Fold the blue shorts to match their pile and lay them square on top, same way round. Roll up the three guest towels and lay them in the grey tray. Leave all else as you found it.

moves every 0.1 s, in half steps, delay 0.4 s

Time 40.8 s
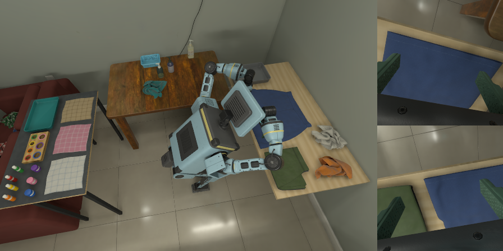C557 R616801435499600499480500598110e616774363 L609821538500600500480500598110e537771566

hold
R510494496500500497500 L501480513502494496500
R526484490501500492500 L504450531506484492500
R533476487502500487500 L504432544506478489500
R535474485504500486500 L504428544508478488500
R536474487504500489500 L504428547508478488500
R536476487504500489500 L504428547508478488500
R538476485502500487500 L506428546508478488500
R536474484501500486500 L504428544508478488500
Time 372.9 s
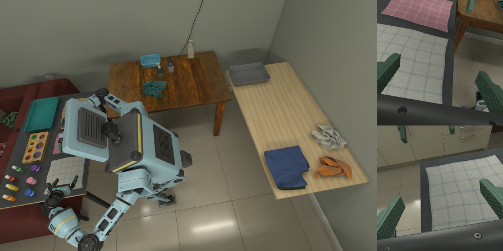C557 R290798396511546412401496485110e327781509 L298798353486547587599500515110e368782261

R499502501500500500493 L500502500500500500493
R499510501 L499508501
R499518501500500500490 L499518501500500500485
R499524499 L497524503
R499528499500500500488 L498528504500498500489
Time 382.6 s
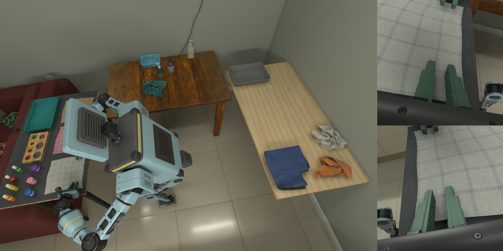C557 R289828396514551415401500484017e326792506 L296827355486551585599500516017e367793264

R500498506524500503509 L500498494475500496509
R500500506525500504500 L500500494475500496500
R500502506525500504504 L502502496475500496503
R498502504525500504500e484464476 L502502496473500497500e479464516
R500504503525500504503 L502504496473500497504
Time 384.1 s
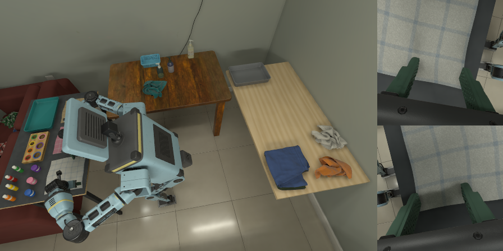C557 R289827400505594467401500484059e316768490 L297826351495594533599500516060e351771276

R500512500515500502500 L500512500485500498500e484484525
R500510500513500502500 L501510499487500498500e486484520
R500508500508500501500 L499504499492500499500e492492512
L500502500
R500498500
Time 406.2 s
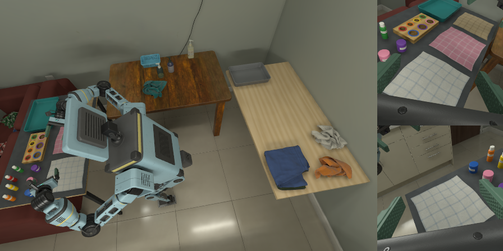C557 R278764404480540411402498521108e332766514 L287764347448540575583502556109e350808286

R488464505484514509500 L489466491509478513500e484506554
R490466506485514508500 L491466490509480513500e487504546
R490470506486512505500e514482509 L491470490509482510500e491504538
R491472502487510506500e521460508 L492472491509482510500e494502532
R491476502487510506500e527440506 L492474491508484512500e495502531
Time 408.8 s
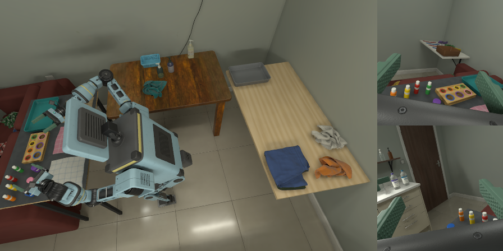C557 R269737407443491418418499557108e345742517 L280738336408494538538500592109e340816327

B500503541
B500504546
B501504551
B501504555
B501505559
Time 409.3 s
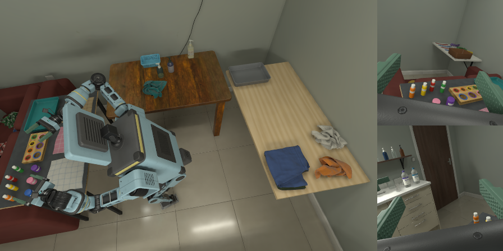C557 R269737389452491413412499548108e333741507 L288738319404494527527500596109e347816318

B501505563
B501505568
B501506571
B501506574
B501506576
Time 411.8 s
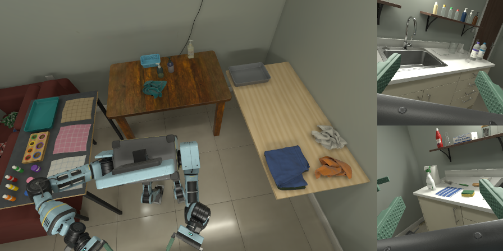C557 R413737235579491439439499421108e306741318 L485738243458494410409500542109e495816300

B501503541
B501503536
B500503530
B500502524
B500501519
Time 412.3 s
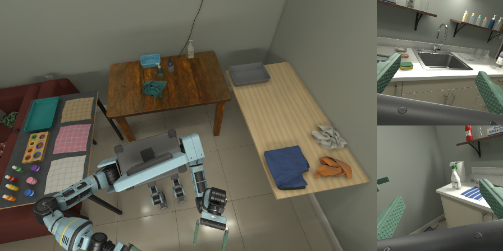C557 R446737234589491456456499410108e325741294 L514738256476494403403500524109e513816316

B500501513
B500501507
hold
hold
hold
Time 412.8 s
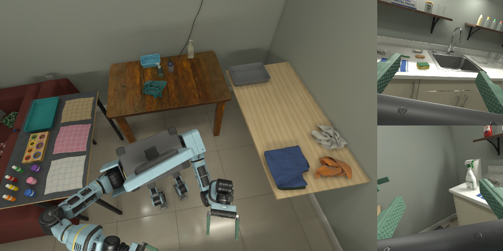C557 R462737237593491465465499406108e337741283 L528738265486494401401500514109e522816325

B500500501
B499500506
B499501512
B498501518
B498502524
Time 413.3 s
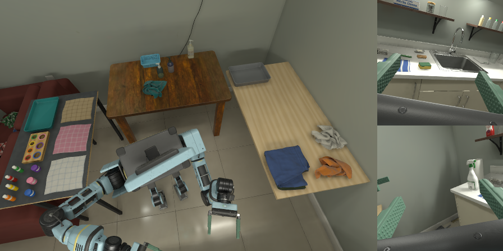C557 R463737237593491466466499406108e338741282 L529738266487494401401500513109e523816326

B497502530
B496502536
B496502542
B495503547
B495504552
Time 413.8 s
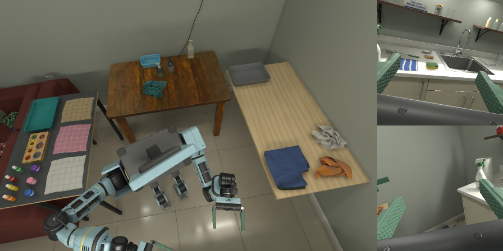C557 R472737240596491472472499404108e344742278 L536738274493494400400500507109e526816332

B494504557
B493503562
B493503565
B493504569
B493505573
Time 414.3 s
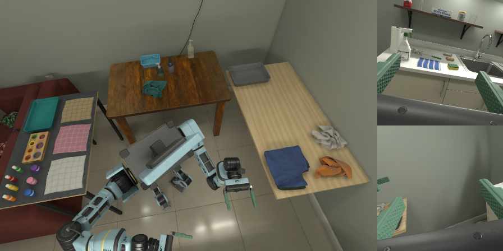C557 R498737253599491489489499401108e363742267 L555738297511494401401500489109e534816351

B492505576
B492504578
B492504580
B491505581
B491505583
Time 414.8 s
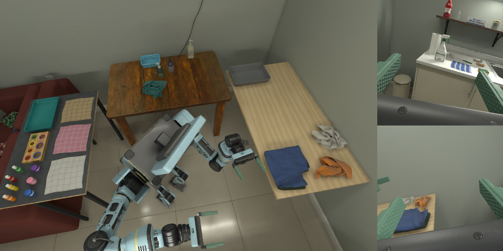C557 R531737278598491516516499401108e396742258 L574738336537494407407500463109e539816382

B491505584
B491505583
B492505582
B492504582
B492504581
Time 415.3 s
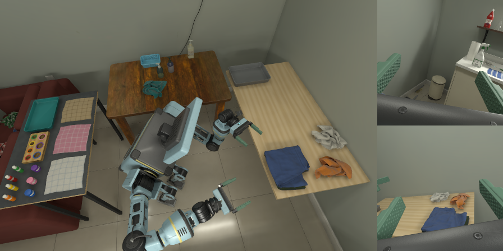C557 R559737319589491545546499411108e437742258 L582738388564494423423500436109e535816420

B491505579
B492505577
B492504574
B493504571
B493504567
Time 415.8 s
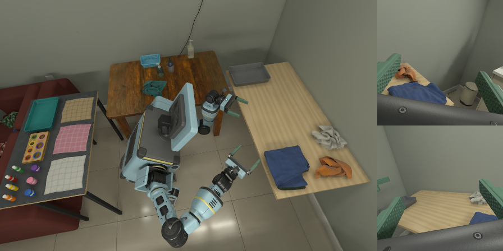C557 R573737367570491571571499430108e477741270 L574738439585494447447500415109e519816455

B493504563
B494503558
B495503554
B495503549
B495503544
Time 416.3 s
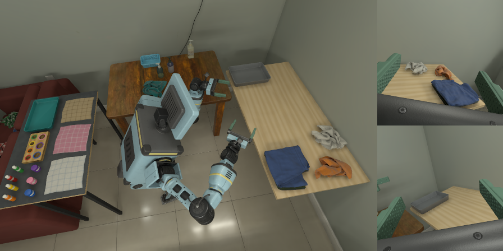C557 R572737414546491588589499454108e512741296 L552738483596494474474500403109e491816485

B496502539
B497502533
B497502527
B498501521
B499501514
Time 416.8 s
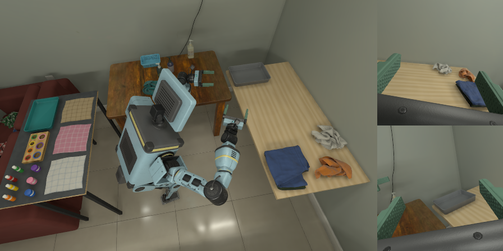C557 R566737440530491595595499469108e525741312 L534738505599494491491500400109e476816495

B499501508
hold
hold
hold
hold
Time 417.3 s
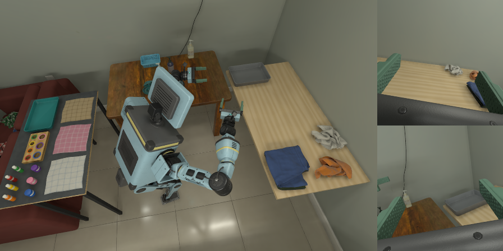C557 R561737452522491597597499477108e531741323 L524738514600494499499500400109e465816500

hold
hold
R500520497500504500500
R500540497499506501500
R500548497499506501500
R500552497500508500500e509518498
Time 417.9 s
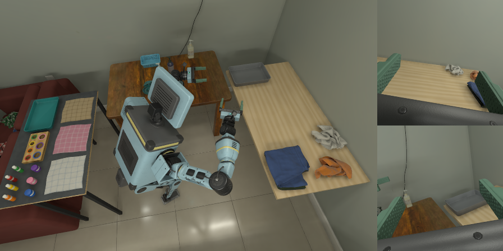C557 R560737453522491597597499478108e532741323 L523738514600494500500500400109e464816501

R499558496500510500500e513530497
R500560494499510501500e513530499
R500564494499510501500e514532501
R500566494499510501500e515534502
R500570494499510501500e517542504
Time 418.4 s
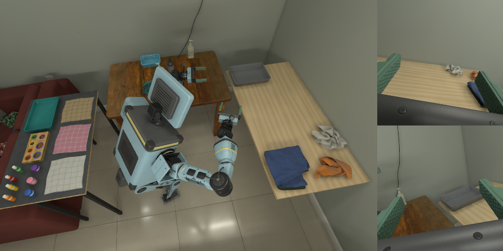C557 R560749452528491596596500472108e532743323 L523738514600494500500500400109e464816501

R500572494499510501500e517544507
R500576494499510501500e515536508
R500576494499512501500
R499580493497512503500
R499580493499512501500
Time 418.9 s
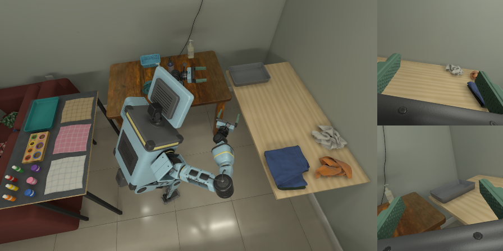C557 R560767450538493592593500462108e536753323 L523738514600494500500500400109e464816501

R502582493499512501500e517532522
R502586493499512501500e518542527
R499586493499514501500e516554524
R501586492497514503500e513556523
R501584492499512501500e509562522
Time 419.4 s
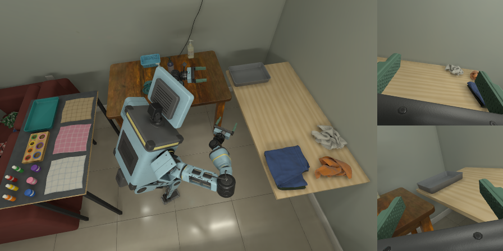C557 R560789448548495588588501452108e541763327 L523737514600494500500500400109e464816501

R501586492499512501500e507560523
R501588492497514503500
R499584493499514501500
R499584493499512501500
R501582492499512501500
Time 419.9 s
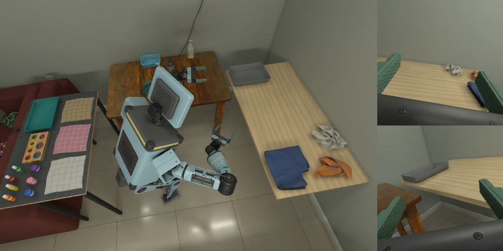C557 R560813446558497581581501442108e545777333 L523738514600494500500500400109e464816501

R501580492499512501500
R499578493499512501500
R499576493497512503500
R501574492497512503500
R501572492499512501500
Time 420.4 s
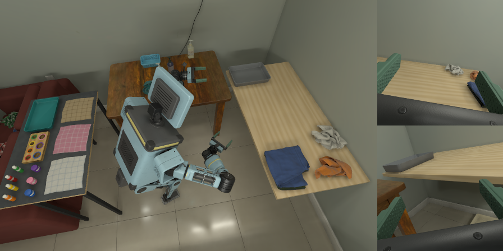C557 R560836443568499573573501432108e545793341 L523738514600494500500500400109e464816501

R499568493499510501500e488542529
R499564493499510501500e488536529
R499560493499510501500e486538523
R498558494499508501500e484538522
R499554496499508501500e484534522
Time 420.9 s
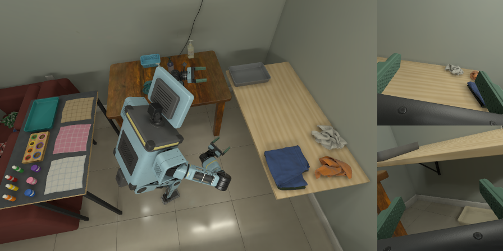C557 R560857441576501565565501424108e542807347 L523738514600494500500500400109e464816501

R500550494499508501500e483530520
R500544494499506501500e485528516
R500526497499504501500
R499508499
R500500500
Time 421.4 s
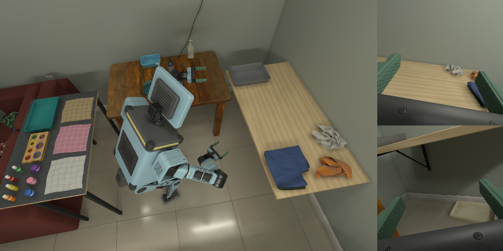C557 R560874440581503558558500419108e537819355 L523737514600494500500500400109e464816501

hold
L500498500
R500500500 L497482503
L494462502500498503500e521460500
L491450502500496503500e530444495
L491446502500496503500e529440496
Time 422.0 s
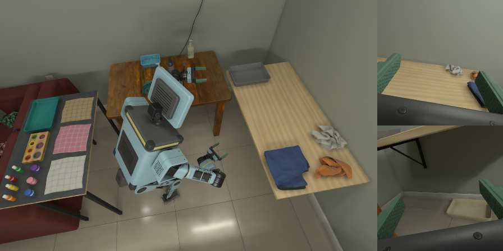C557 R559877439582504557557500418108e536821356 L523737514600494500500500400109e464816501

L491442505500496503500e527434500
L490436506500496503500e526426499
L490430506498496504500e521420503
L488426505500496506500e517418504
L487426506501494504500e511416504
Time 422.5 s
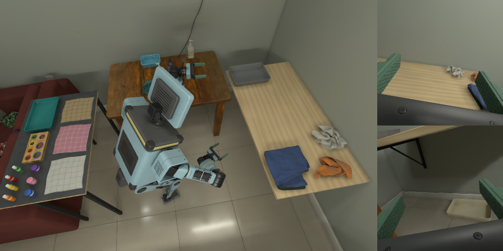C557 R559877439582504557557500418108e536821356 L522727515600496501501500400109e470805501

L487424506500494503500e507418499
L488422505500494503500e501416501
L488424505500494503500e496420504
L487426506500496503500e491418502
L487428506500496503500e487422501
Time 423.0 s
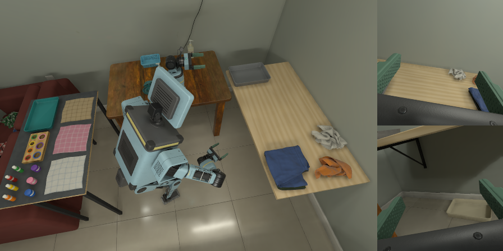C557 R559877439582504557557500418108e536821356 L519708517600500505505500400109e475783501

L488430505500494503500e484428500
L488434505500496503500e480430502
L491440505500496503500e479436500
L491444505500496503500e477440499
L491450502500496503500e477444499
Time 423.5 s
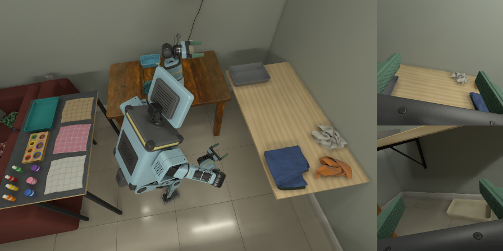C557 R560877439582504557557500418108e536821356 L516687518599503510510500400109e473760502

L493458504e482456495
L496474504500498500500e489474496
Le496492501
L500500500
hold
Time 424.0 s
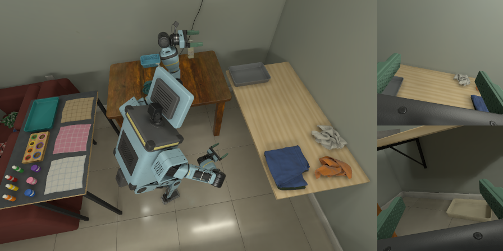C557 R559877439582504557557500418108e536821356 L513671519599507513513500401109e467743502

hold
hold
R501498507500498500500
R502496514500496500500
R504494520500492500500
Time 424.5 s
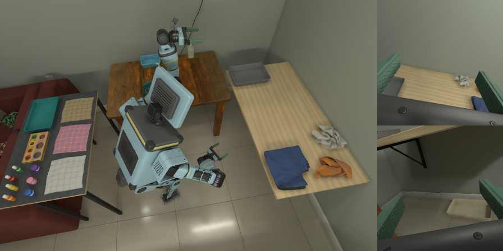C557 R559877439582504557557500418108e536821356 L512668520599507514514500401109e466739501

R504492526497490500500
R504488531497488500500
R503486537499486501500
R505484541497484503500e507488502
R504480547496480501500e508488501
R502478551494478500500e510484505
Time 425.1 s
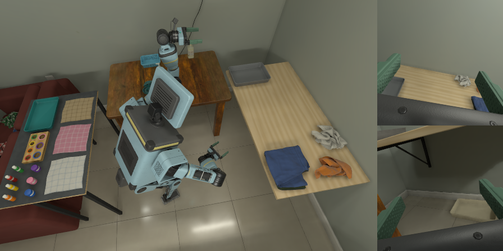C557 R560876443579504561561499421108e537820358 L512668520599507514514500401109e466740501

R501476555493476498500e509480508
R501470558493474498500e511478509
R496470556493474498500e512476508
R495466558492472497500e514474509
R492464558489470496500e514472509
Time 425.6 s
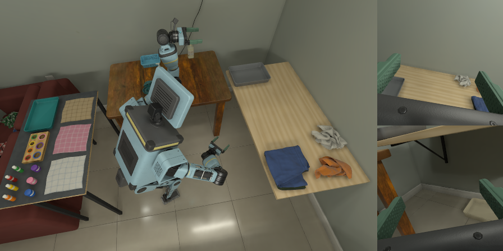C557 R561871455568507573573498432108e539816359 L513668520599507514514500401109e466740501

R491462556488468495500e512470508
R487462552486468493500e512468508
R486460547485466492500e512466508
R485460543483466493500e512466508
R485456537482466492500e512464508
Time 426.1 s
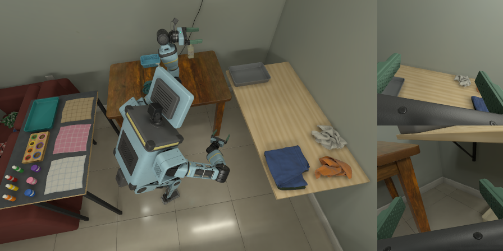C557 R560862472547512588588491454108e542809362 L512668520599507514514500401109e466740501

R482458531479466489500e511464509
R483458526480466486500e509462508
R482460519478466487500
R484460509477468486500
R487460501475468484500
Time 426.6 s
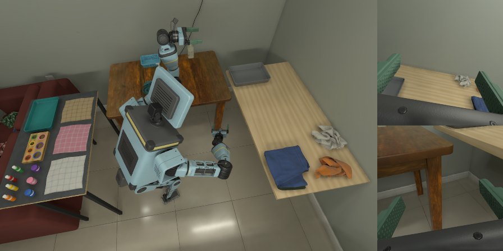C557 R556851484518523596597480486108e546800364 L513668520599507514514500401109e466740501

R489460494473468484500
R492460485473470484500
R496458480471472483500e504458504
R499460474471474483500e503460503
R502460469471476483500e501460501
